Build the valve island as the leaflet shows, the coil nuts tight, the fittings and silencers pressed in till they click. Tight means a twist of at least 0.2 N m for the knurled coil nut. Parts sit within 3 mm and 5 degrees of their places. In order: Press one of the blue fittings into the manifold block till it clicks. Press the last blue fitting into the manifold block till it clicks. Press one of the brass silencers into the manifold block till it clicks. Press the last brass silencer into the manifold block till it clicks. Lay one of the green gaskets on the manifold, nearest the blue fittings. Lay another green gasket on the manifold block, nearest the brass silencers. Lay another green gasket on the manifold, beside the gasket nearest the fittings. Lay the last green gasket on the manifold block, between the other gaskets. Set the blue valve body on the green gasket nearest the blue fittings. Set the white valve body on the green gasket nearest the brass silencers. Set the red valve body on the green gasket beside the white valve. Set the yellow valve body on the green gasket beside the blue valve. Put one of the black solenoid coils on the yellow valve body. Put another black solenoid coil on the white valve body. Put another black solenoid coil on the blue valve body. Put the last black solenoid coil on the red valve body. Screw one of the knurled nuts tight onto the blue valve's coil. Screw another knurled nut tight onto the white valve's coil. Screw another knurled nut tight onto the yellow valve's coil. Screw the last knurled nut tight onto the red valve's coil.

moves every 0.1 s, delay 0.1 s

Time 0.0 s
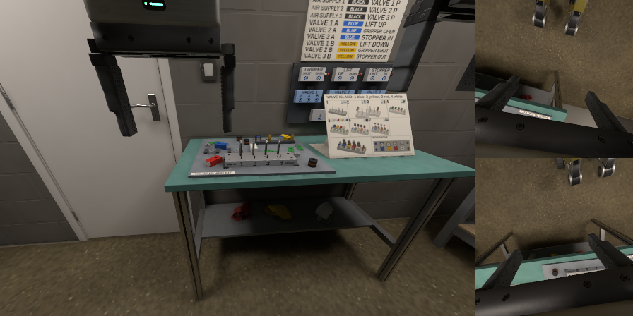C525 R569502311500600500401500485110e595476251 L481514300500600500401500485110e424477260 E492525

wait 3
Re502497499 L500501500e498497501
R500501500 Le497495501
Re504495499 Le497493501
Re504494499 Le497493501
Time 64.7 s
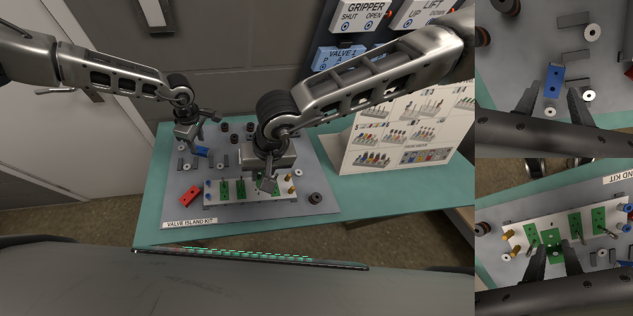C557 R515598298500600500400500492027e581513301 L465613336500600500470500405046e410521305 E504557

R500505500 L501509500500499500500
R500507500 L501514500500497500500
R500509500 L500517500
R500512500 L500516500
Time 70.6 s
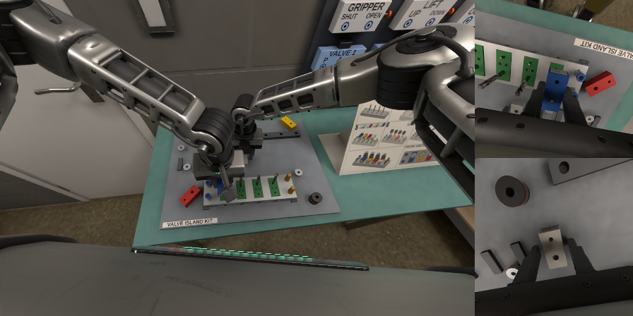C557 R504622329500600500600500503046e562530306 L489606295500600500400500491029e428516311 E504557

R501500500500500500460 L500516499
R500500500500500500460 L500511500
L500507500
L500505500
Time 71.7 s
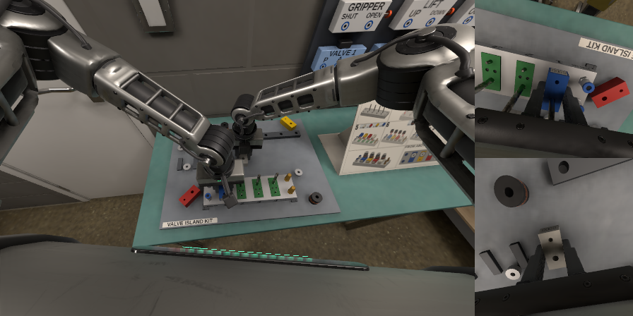C557 R505622329500600500600500503029e562530306 L489614295500600500400500491029e430521312 E504557

R506479501500492500500 L500498500
R513470501500483500500 L500492500
R523465501500469501500 L500481500
R530464501500457500500 L500472500
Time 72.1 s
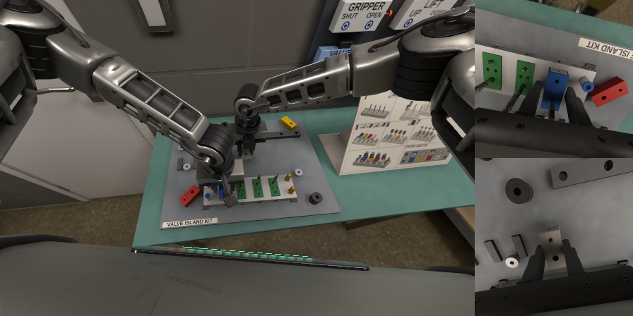C557 R509611329500600500598500522029e570521305 L489612295500600500400500491039e429519312 E504557

R532465499500450500500 L499469500500502500500
R530468496499447500500e532480487 L495472499500504500507
R527477492499446500500 L488481499500510500500
R523486490500445500500 L480490498500517501500
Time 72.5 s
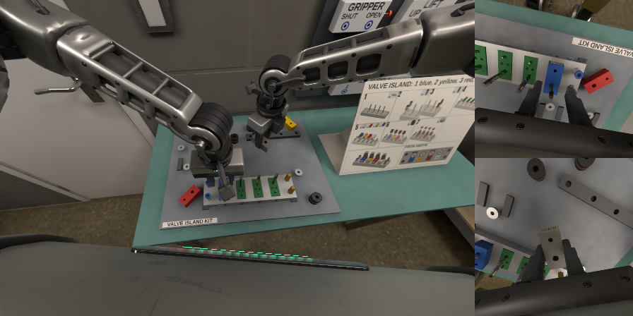C557 R521598329500600500564500577029e581515301 L488601295500600500400500494041e426513310 E504557

R519494487500445500500 L470498497499525501500
R516499484500446499500 L462503497500531500500
R511501481500446499500e514499492 L460509496500533500500
R507501478499446500500e511498493 L463514496500531500500e462514481
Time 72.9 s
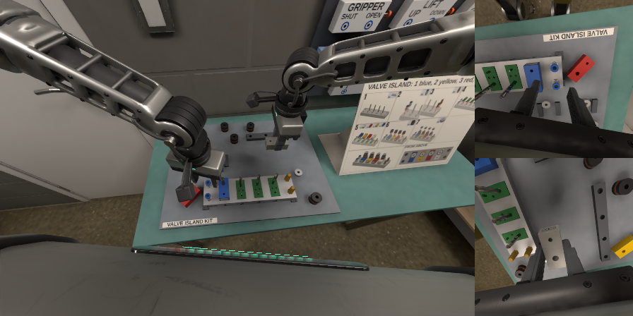C557 R530595322500600500476500597029e593514295 L474599294500600500406500535046e409511303 E504557

R504501475499446500500e510498494 L472520497500524500500e467528483
R501501472500446500500e507499495 L481525498500517501500e476534488
R497501469500446500500e503499497 L490523500500509501500e489529495
R493501468499448500500e500498500 L496519500
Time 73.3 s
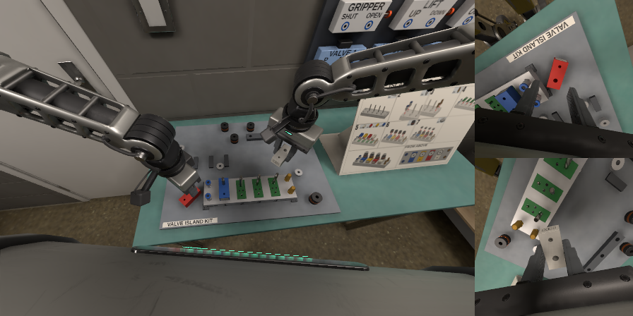C557 R531595311500600500413500549029e596513293 L463608293500600499423500564046e398523297 E504557

R492501472499458500500 L499512500
R493501478500470500500 L500506500500500500500
R496501488500483500500
R498501495500493500500 L500501500
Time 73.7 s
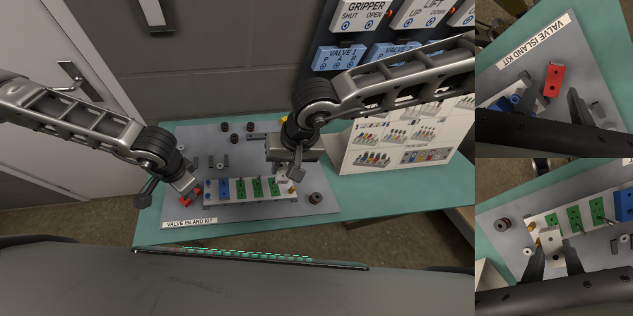C557 R528595300500600500400500494029e595513294 L462613293500600500423500564046e398525298 E504557

hold
R500500500
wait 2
R500501501 L500501500
R500502502500501500500 L500504500
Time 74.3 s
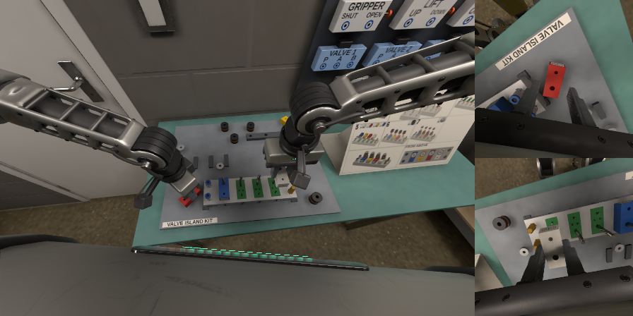C557 R528595299500600500400500491029e595513294 L462613293500600500423500564046e398525298 E504557

R500504501 L500510499
R500506500 L500514499500499500500
R500509500 L500516499
R500512500 L500516499e501516499
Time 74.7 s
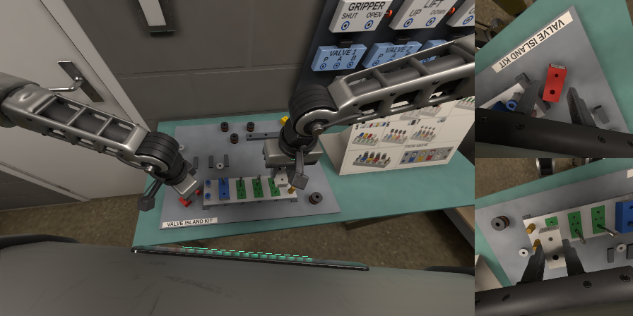C557 R528598299500600500400500492029e594514294 L462617293500600499423500564046e399529298 E504557

R500518500 L500511500e497514497
R500522500 L500506501e498510497
R500529500 Le499506498
R500535500 L500501502500499500460
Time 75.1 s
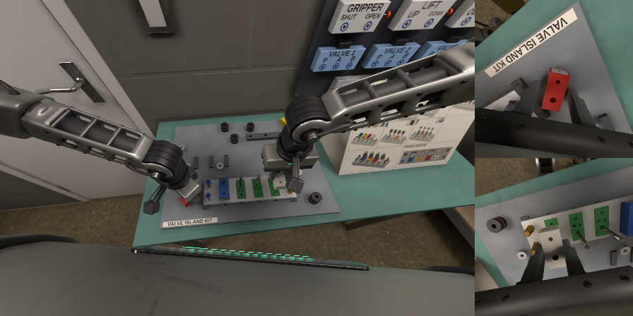C557 R528602300500600502400501492030e593517296 L463622293500600500423500564046e399534299 E504557

R500521500 L500499500500500500460
R500510500 L500499499501500500469
R500507500
R500506500
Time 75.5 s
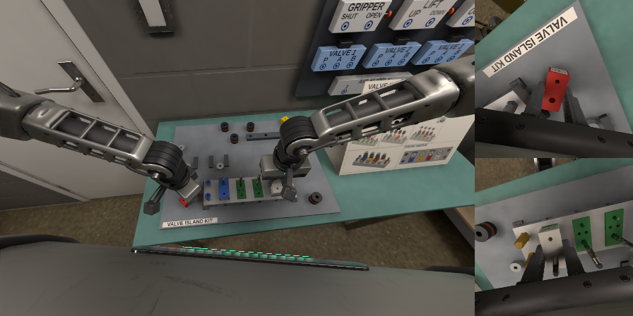C557 R528612300500600500400500492029e592524297 L463622293500600500423500563029e398534297 E504557

R500503500
hold
hold
R500501500500500500510
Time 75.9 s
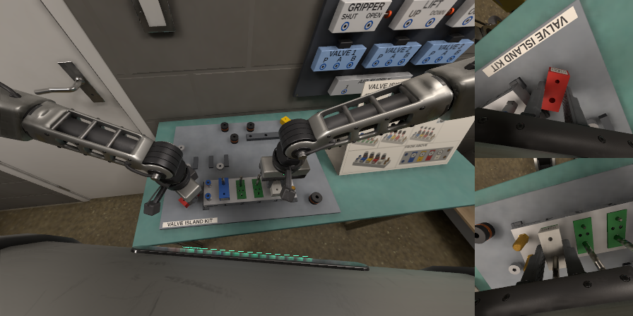C557 R528614299500600500400500492029e591524297 L463622293500600500422500563029e398534297 E504557

hold
hold
hold
R500499500
R500493500
